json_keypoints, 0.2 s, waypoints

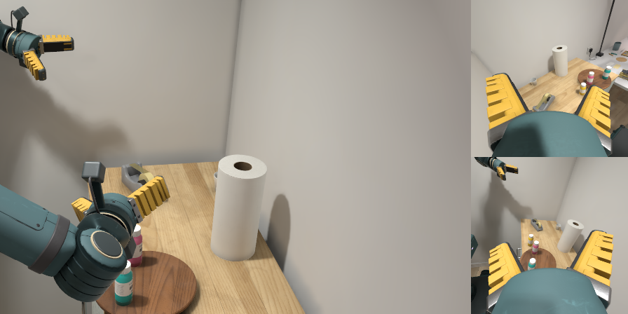R 478 -216 1260, 31 94 -11, 89 -25 39, 87. L 398 374 1276, 84 -51 -19, -54 -78 -32, 87. Camera 391 -936 1725, 30 83 -47, 95 -29 10
{"right": {"points": [440.3, -329.2, 1273.5, 430.3, -202.8, 1239.1, 525.3, -229.2, 1280.5]}, "left": {"points": [297.4, 434.8, 1298.7, 369.4, 332.3, 1259.0, 427.3, 415.5, 1293.3]}}

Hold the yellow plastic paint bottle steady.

{}
